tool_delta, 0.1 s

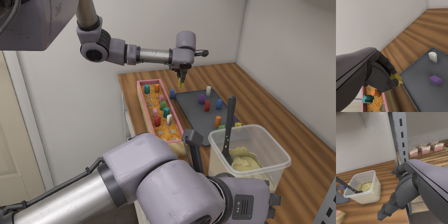R 127 401 359, 2 68 73, 99 7 -9, 96, tips 15 -12 123, 26 105 124, 5 106 125, -16 106 122, -40 102 103. L 75 577 1116, 1 100 0, 15 0 -99, 9, tips 15 -32 124, 21 -57 125, 5 -56 125, -11 -40 63, -27 -37 56. Base. Camera 698, 1 56 83, 100 -3 0

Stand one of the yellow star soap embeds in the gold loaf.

R500500500t500500500 L445471477500499496491t501489497i500504499m500506497r500500497l500500498 B500500500
